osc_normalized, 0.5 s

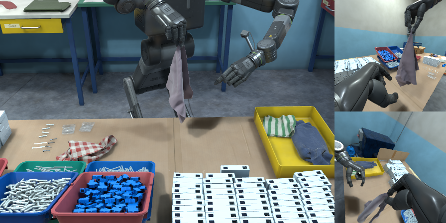R 438 -183 371, 1 19 -98, 95 31 6, 0, tips 16 40 125, 19 53 126, 7 45 63, -10 43 56, -22 41 51. L 456 -24 199, -34 -66 -67, -66 68 -34, 23, tips 15 -20 124, 15 -73 125, 7 -43 74, -10 -40 66, -21 -40 59. Base. Camera 1429 -704 808, -76 36 -53, 44 90 -1

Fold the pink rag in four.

[0.001, -0.002, -0.001, 0.000, 0.000, 0.000, 1.00, 0.000, 0.000, 0.000, 0.000, 0.000, 0.000, 0.000, 0.000, 0.000, 0.000, 0.000, 0.000, 0.000, 0.000, 0.000, 0.066, -0.397, -0.086, 0.006, 0.373, -0.206, 0.52, -0.006, 0.006, 0.000, 0.000, -0.013, 0.000, 0.004, 0.001, 0.002, 0.008, 0.000, -0.002, -0.002, 0.007, -0.003, 0.000, 0.000, 0.000]
